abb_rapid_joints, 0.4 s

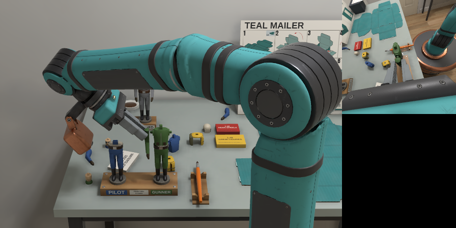R joints -8 -4 111 -30 108 -42, 500 -46 161, -47 -55 -69, -76 65 -1, 15. Base. Camera -282 534 718, 67 -58 -46, -65 -76 0
MoveAbsJ [-8.1,-3.5,110.6,-30.3,107.9,-41.5], vmax, fine, tool0;
g_MoveTo 14.7;
Set_base [0.0,0.0,0.0];

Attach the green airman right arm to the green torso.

MoveAbsJ [-7.7,-4.0,111.1,-30.6,107.7,-41.8], vmax, fine, tool0;
g_MoveTo 11.2;
Set_base [-0.1,0.0,0.0];
